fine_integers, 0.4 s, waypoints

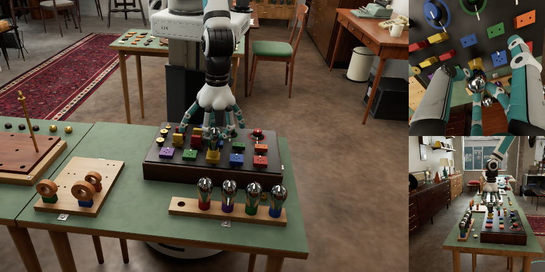R 507 239 166, 1 1 -100, 89 46 2, 36, tips 0 -25 145, 90 -29 145, 15 21 145, -16 22 145, -89 -29 145. Base. Camera 1265 424 633, -82 -23 -53, -29 96 3
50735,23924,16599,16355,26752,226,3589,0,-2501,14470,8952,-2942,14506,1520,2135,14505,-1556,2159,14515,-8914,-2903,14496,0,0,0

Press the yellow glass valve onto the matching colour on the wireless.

50624,23827,15957,16343,26787,170,2125,0,261,12779,8917,-2942,14522,6,0,13052,-25,59,13136,-8948,-2917,14504,6,2,-1
